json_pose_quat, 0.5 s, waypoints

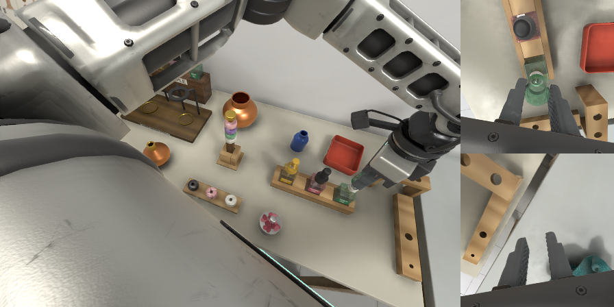R 530 -300 144, 0 0 -100, 86 -51 0, 23. L 410 -83 131, 0 0 -100, 98 -19 0, 28. Base. Head 37 57. Camera 96 42 502, 43 33 -84, 60 -80 0
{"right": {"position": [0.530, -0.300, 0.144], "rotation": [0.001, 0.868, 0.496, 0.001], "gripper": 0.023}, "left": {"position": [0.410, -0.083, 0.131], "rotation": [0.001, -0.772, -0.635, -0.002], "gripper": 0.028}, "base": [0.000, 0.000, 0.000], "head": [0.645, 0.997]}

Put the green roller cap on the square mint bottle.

{"left": {"position": [0.409, -0.085, 0.123], "rotation": [0.002, -0.772, -0.636, -0.002], "gripper": 0.023}}
